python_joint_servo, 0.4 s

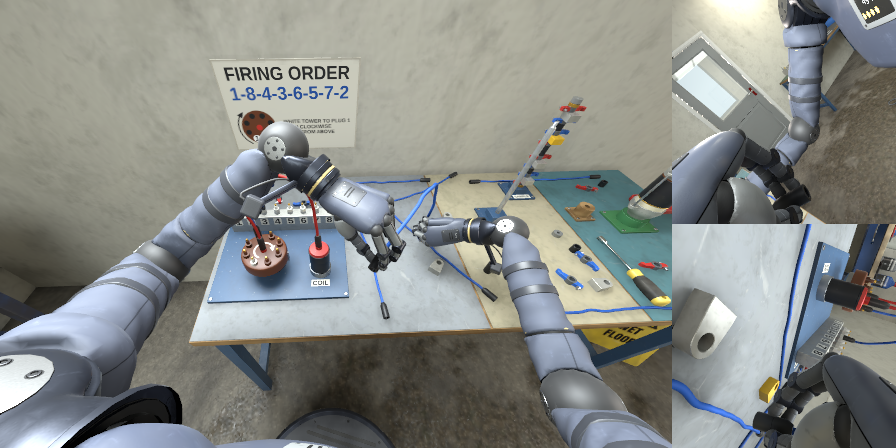R joints 35 17 -21 70 76 -66 -142, 668 -108 79, 79 35 -51, -50 85 -19, 10, tips 16 32 124, 24 57 125, 6 57 126, -10 42 56, -22 42 51. L joints 49 31 -37 117 105 -79 -40, 374 12 297, -6 -40 -91, 34 85 -40, 11, tips 15 -33 124, 24 -58 126, 6 -59 126, -10 -43 56, -22 -41 51. Torso joints 708. Base. Camera 127 19 638, 65 16 -74, 24 -97 0
right.servo_j([0.615, 0.300, -0.358, 1.216, 1.318, -1.154, -2.476])
right.gripper.move(0.010)
right.move_thumb(0.016, 0.032, 0.124)
right.move_index(0.024, 0.057, 0.125)
right.move_middle(0.006, 0.057, 0.126)
right.move_ring(-0.010, 0.042, 0.056)
right.move_little(-0.022, 0.042, 0.051)
left.servo_j([0.851, 0.541, -0.640, 2.048, 1.837, -1.386, -0.705])
left.gripper.move(0.011)
left.move_thumb(0.015, -0.033, 0.124)
left.move_index(0.024, -0.058, 0.126)
left.move_middle(0.006, -0.059, 0.126)
left.move_ring(-0.010, -0.043, 0.056)
left.move_little(-0.022, -0.041, 0.051)
torso.move(0.708)
base.move(0.000, 0.000, 0.000)

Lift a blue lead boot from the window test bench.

right.servo_j([0.728, 0.333, -0.348, 1.086, 1.357, -1.254, -2.501])
right.gripper.move(0.000)
right.move_thumb(0.016, 0.049, 0.119)
right.move_index(0.022, 0.049, 0.122)
right.move_middle(0.006, 0.047, 0.121)
left.servo_j([0.743, 0.533, -0.775, 2.114, 1.500, -1.279, -0.875])
left.gripper.move(0.000)
left.move_thumb(0.018, -0.056, 0.116)
left.move_index(0.021, -0.045, 0.121)
left.move_middle(0.005, -0.050, 0.121)
left.move_ring(-0.011, -0.042, 0.056)
left.move_little(-0.021, -0.041, 0.052)
